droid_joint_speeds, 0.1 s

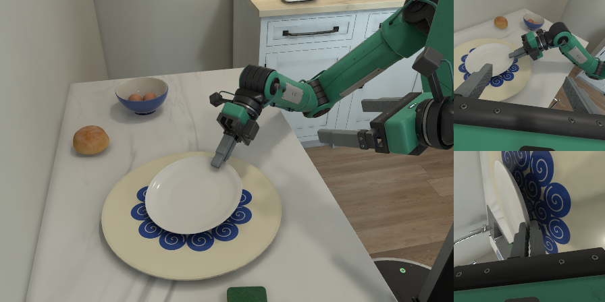R joints 29 27 -29 115 -135 68 88, 622 -95 72, 57 58 -58, -40 -42 -81, 4. L joints 39 39 -19 144 -111 74 17, 445 93 275, 47 -79 -39, -85 -53 4, 110. Torso joints 666. Camera 746 587 619, -17 -79 -60, -98 21 0

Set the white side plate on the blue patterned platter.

[-0.04, 0.01, 0.00, -0.02, 0.00, -0.05, -0.04, 1.00, 0.00, 0.00, 0.00, 0.00, 0.00, 0.00, 0.00, 0.00, 0.000]
